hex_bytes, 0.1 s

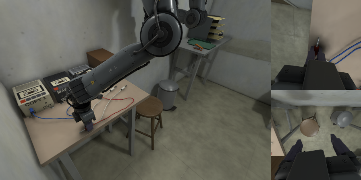R 103 314 1101, 0 100 0, 57 0 82, 94. L -206 521 388, 0 100 0, -67 0 74, 12. Base. Camera 533, 2 61 79, 100 -3 0

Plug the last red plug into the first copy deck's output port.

8008008008008008000008037FB7CD800800800FFF800800800
